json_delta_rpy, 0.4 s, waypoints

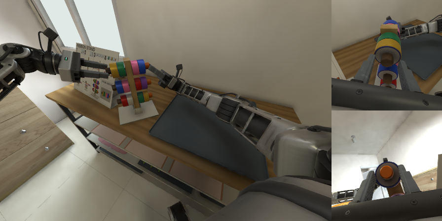R 589 -158 234, 10 76 64, 99 -2 -13, 46. L 594 23 245, 6 -94 -34, -97 2 -24, 46. Base. Head -23 42. Camera 117 -33 415, 69 -29 -67, -39 -92 0

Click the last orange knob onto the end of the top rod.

{"right": {"position": {"x": -3.1, "y": -61.7, "z": -27.6}, "rotation": {"roll": 0.0, "pitch": 0.0, "yaw": -0.6}, "grip": 0.78}, "left": {"position": {"x": -2.0, "y": 61.4, "z": 22.4}, "grip": 0.79}, "base": {"forward": -0.1, "left": 0.0, "turn_left": 0.0}}
